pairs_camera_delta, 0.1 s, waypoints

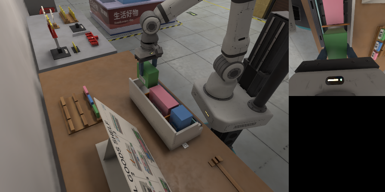R 15 -116 809, -3 72 69, -86 33 -38, 55. Base. Camera 665, 2 -72 -69

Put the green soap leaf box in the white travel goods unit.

position x=+1 y=+6 z=+5 rotation rx=+0.1 ry=-0.2 rz=+0.0 grip=-2 | base forward=+1 left=+0 turn_left=+0.0
